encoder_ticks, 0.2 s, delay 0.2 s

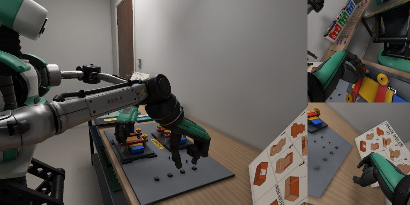R joints 98 93 -88 123 71 -60 35, 465 -361 146, 2 0 -100, 100 1 2, 17, tips 15 24 124, 15 69 126, 6 44 74, -10 40 66, -21 39 60. L joints 97 28 -97 95 125 -68 -74, 387 -27 82, -1 -1 -100, 66 75 -1, 14, tips 18 -30 123, 25 -62 126, 5 -58 124, -10 -43 56, -22 -42 51. Torso joints 246. Base. Camera 213 -714 400, 40 89 -23, 91 -41 1
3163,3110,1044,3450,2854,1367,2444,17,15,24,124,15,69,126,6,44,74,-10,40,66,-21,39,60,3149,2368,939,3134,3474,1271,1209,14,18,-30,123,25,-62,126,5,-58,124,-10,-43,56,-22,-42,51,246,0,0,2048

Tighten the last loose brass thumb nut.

3164,3110,1044,3452,2853,1366,2445,17,15,23,124,15,70,126,6,44,74,-10,41,66,-21,39,59,3152,2342,937,3103,3493,1225,1140,1,11,-56,113,21,-42,118,5,-49,120,-11,-43,56,-22,-42,51,246,0,0,2048
